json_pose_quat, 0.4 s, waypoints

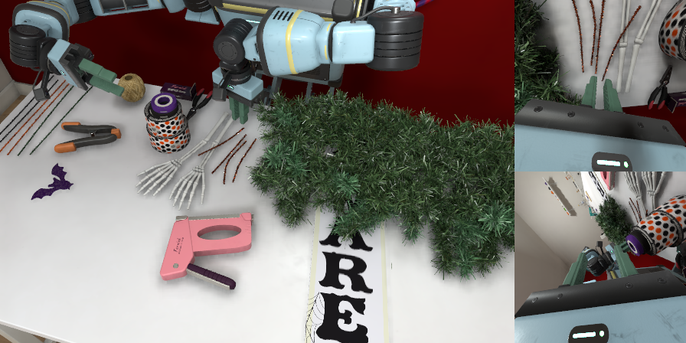R 493 -283 205, 11 97 -20, -36 -15 -92, 50. L 381 -43 69, -1 1 -100, -37 -93 -1, 14. Camera 1084 197 762, -61 -17 -77, -27 96 0
{"right": {"position": [0.493, -0.283, 0.205], "rotation": [0.630, -0.753, 0.175, 0.073], "gripper": 0.050}, "left": {"position": [0.381, -0.043, 0.069], "rotation": [0.005, -0.982, 0.189, 0.004], "gripper": 0.014}}

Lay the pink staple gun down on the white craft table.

{"right": {"position": [0.494, -0.282, 0.205], "rotation": [0.630, -0.753, 0.178, 0.073]}, "left": {"position": [0.370, -0.048, 0.063], "rotation": [0.004, -0.982, 0.190, 0.005]}}
